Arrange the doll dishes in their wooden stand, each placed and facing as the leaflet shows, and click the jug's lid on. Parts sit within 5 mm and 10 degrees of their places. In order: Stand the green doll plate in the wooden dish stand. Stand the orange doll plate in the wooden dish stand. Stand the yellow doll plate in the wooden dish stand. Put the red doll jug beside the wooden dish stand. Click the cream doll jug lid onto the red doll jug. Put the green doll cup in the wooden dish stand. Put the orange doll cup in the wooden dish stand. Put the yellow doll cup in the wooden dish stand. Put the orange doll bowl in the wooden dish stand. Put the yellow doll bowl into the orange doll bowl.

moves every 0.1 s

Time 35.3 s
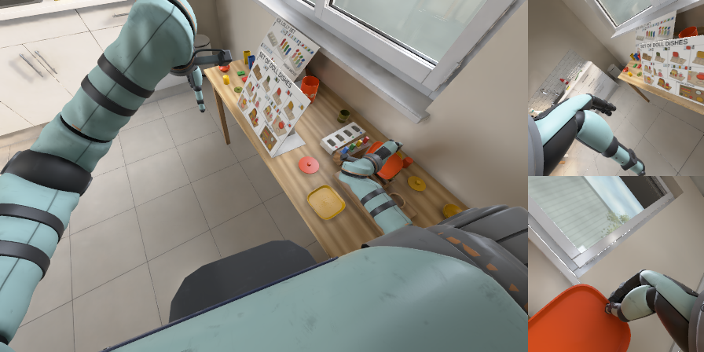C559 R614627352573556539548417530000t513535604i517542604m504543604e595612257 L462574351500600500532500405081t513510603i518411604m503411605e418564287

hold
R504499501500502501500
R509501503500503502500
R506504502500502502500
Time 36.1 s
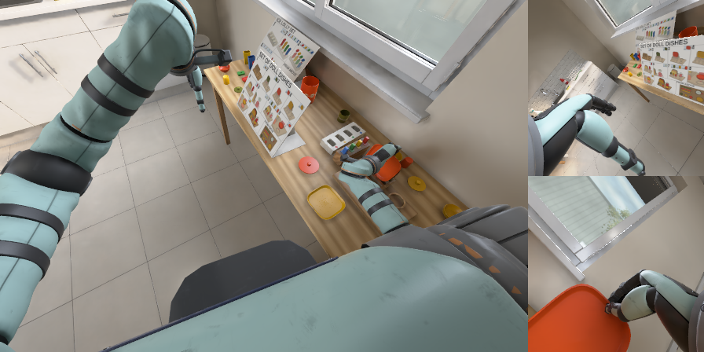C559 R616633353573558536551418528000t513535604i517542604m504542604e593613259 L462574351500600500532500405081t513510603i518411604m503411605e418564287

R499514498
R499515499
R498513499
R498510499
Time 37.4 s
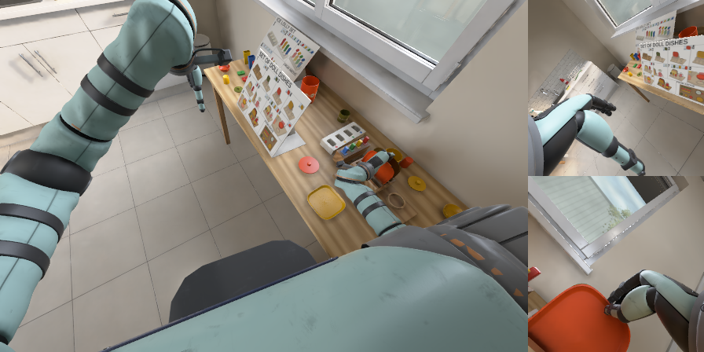C559 R616642353573558536551418528000t513532604i518544604m504544604e591614260 L462574351500600500532500405081t513510603i518411604m503411605e418564287

Rt500499500i500502500m500502500
Rt500499500i500502500m500502500
Rt500495499i500506500m501506500
Rt500494499i500507500m500506500
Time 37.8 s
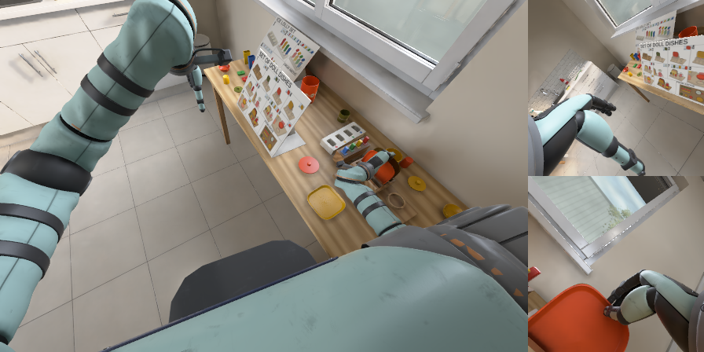C559 R616642353573558536551418528006t513529604i518548604m504548604e591614260 L462574351500600500532500405081t513510603i518411604m503411605e418564287

Rt500496500i500505501m500505501
hold
R499498498m500502501
R495494496
R490489494
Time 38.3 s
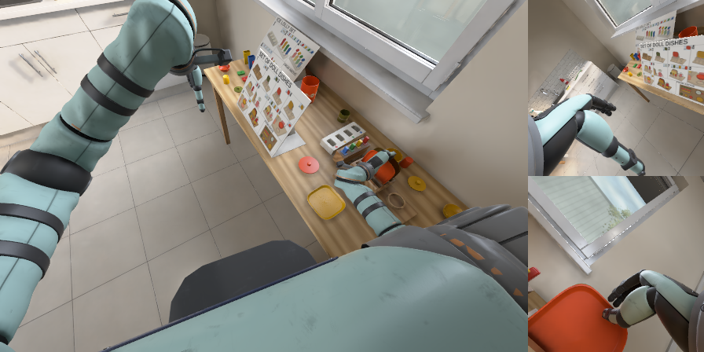C559 R616642352573558536550418528013t513526604i518552605m504552605e591615259 L462574351500600500532500405081t513510603i518411604m503411605e418564287

R489483494i500501500
R489480494500499501500
R488489494498494504500e509496491
R486500495495489508500e516492488
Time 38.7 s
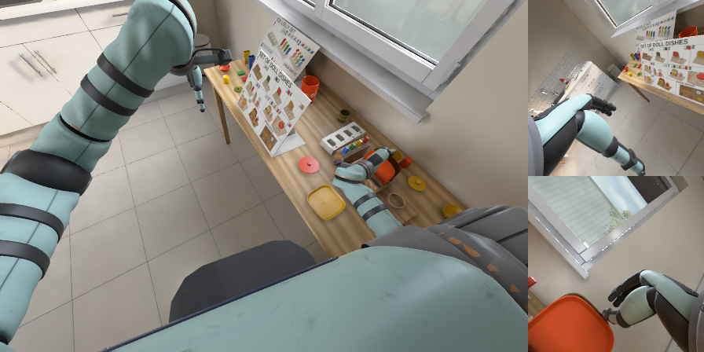C559 R610636350570561538552421532013t513526604i518552605m504552605e592614255 L462574351500600500532500405081t513510603i518411604m503411605e418564287

R483507494492484511500e521488485
R480510493490480514500
R478510493488478514500
R478510493486478513500
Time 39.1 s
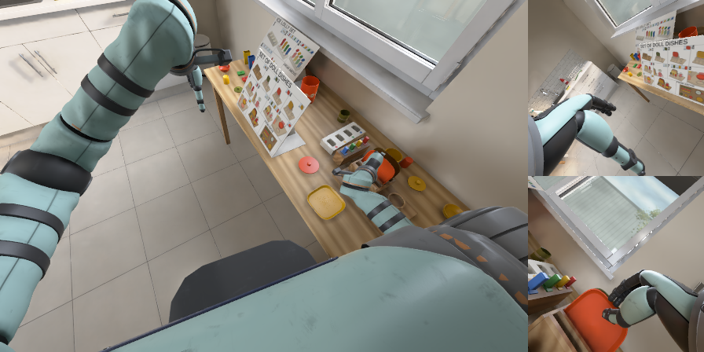C559 R601641348544578544553437557013t513527604i518552605m504552606e602608249 L462574351500600500532500405081t513510603i518411604m503411605e418564287

R478511494485478512500e530474500
R478511495484478511500e530471507
R477511495483478510500e528470513
R477511495483479509500e525469519
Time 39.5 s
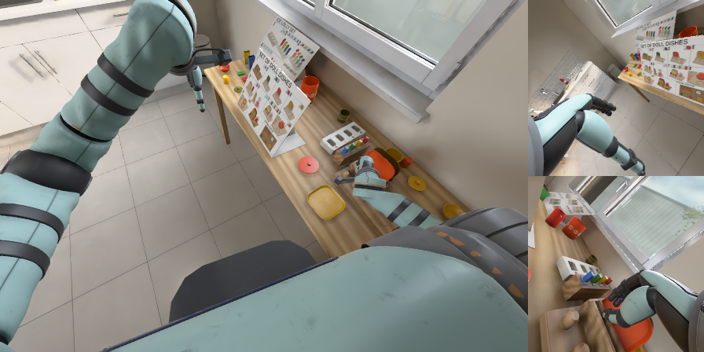C559 R590647345517593534537462585013t513527604i518553605m504552606e614596251 L462574351500600500532500405081t513510603i518411604m503411605e418564287

R477512496482478507500e522468526
R477511496481478505500e518468533
R477511496481478504500e512470537
R476511496481478503500e506473540
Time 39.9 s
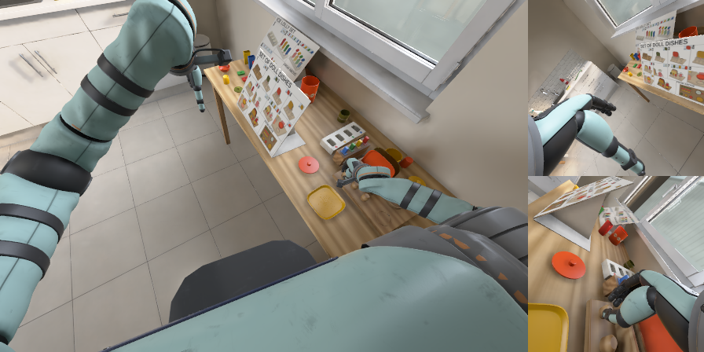C559 R579654343503599510509490599013t513527604i518553605m504552606e622584263 L462574351500600500532500405081t513510603i518411604m503411605e418564287

R476511497481479501500
R476511497480479499500
R476511497481478497500
R476511497482478496500
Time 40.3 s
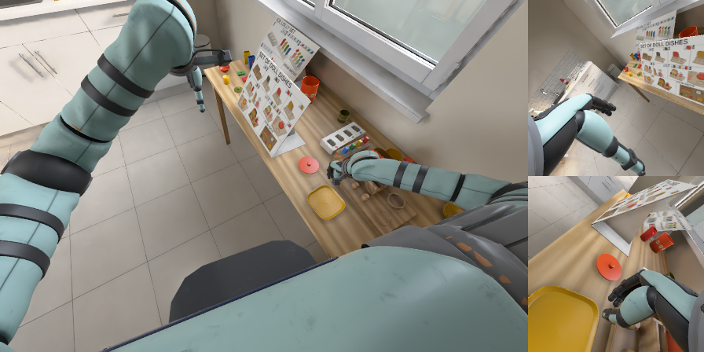C559 R568660340506598482476519595013t513527604i518553605m504552606e619577281 L462574351500600500532500405081t513510603i518411604m503411605e418564287

R476511497483480495500
R477509497484482494500
R482506497488486495500
R488504498492490496500
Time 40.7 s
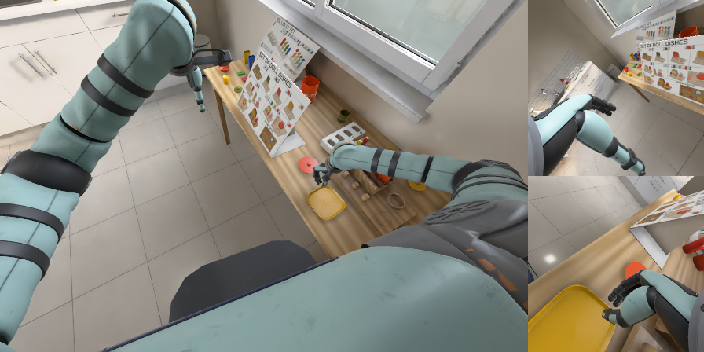C559 R560664339519592465456540581013t513527604i518553605m504552606e611580293 L462574351500600500532500405081t513510603i518411604m503411605e418564286

R493501499
R497499499499498499500
hold
hold
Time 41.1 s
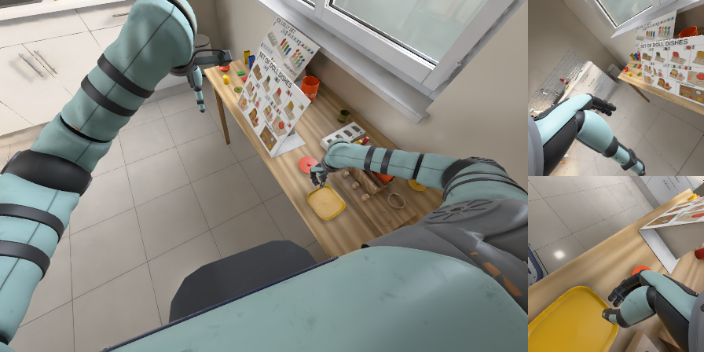C559 R558666338525589462452546575013t513527604i518553605m504552606e609581295 L462574351500600500532500405081t513510603i518411604m503411605e418564287

hold
R499509501
R498519502
R498520501
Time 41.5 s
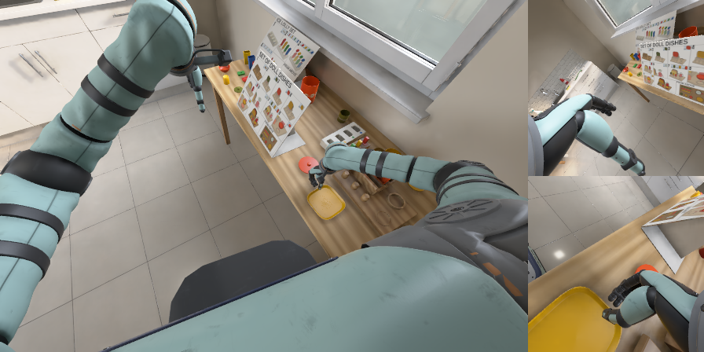C559 R558671339524589461452546575013t513527604i518553605m504552606e606584295 L462574351500600500532500405081t513510603i518411604m503411605e418564286

R499517499
R500512498
R501507496
R502504495
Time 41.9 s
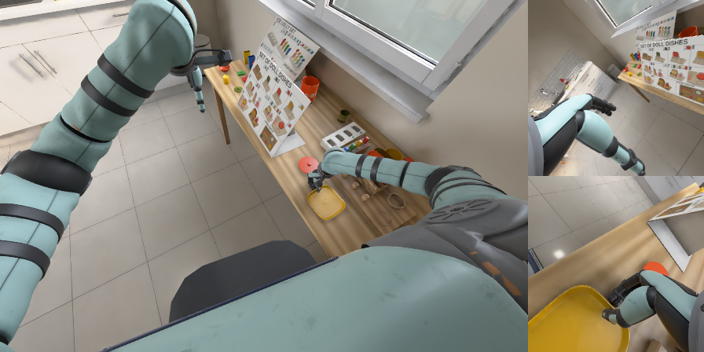C559 R558677339524589462452545575013t513527604i518552605m504552605e604588295 L462574351500600500532500405081t513510603i518411604m503411605e418564286

R502502495t500502500i500497500m499497500
R501502497500500500500t500504500i500496500m499495500
R500502499t500504500
R499502501t500504500i500497500m500496500
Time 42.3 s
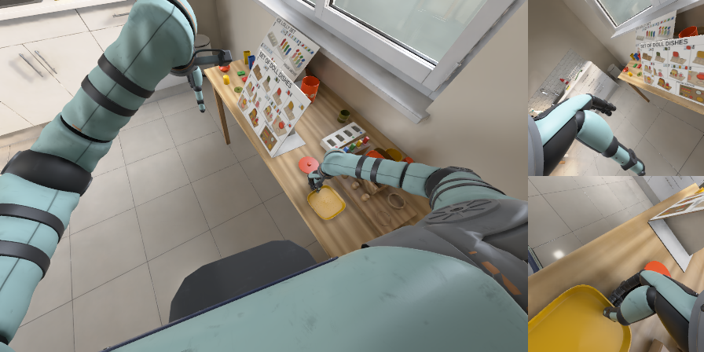C559 R558677339524589462452545575005t513530604i517546605m503547605e604588294 L462574351500600500532500405081t513510603i518411604m503411605e418564287

R499502501t500504500i500498501m500496501
Rt500504500i500498501m500497501
Rt500499500
Rt501515494i500495497m500498498
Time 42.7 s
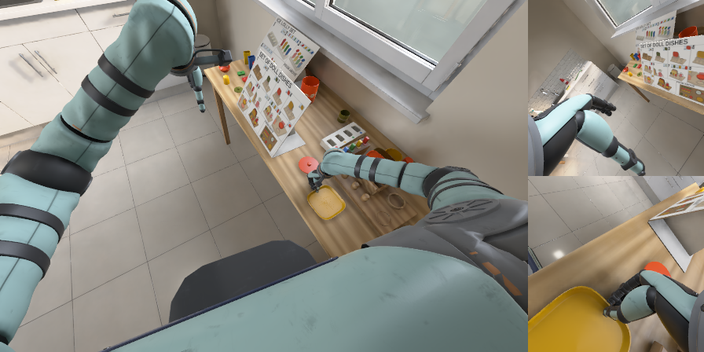C559 R558678339524589462452545575000t513530605i517542605m503542605e604589295 L462574351500600500532500405081t513510603i518411604m503411605e418564287

Rt504530485i499486492m501493495
Rt506539476i498480487m501490493
R500498498t505536477
R499493499i498479487m500489493
